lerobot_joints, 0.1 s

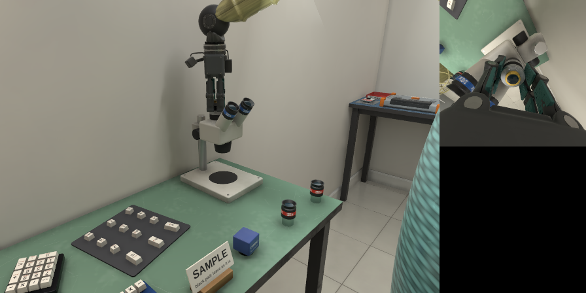R joints 139 11 34 88 -33 -64 166, 798 -43 262, 0 0 -100, 79 -62 0, 39. Torso joints 514. Camera 41 452 465, 78 -52 -35, -56 -83 -2
{"j1.pos": 138.6, "j2.pos": 10.7, "j3.pos": 34.3, "j4.pos": 88.0, "j5.pos": -33.2, "j6.pos": -63.7, "j7.pos": 165.7, "grip.pos": 35, "t1.pos": 513.6}

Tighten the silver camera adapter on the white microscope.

{"j1.pos": 138.6, "j2.pos": 10.6, "j3.pos": 34.4, "j4.pos": 88.0, "j5.pos": -33.2, "j6.pos": -63.5, "j7.pos": 165.8, "grip.pos": 52, "t1.pos": 513.6}
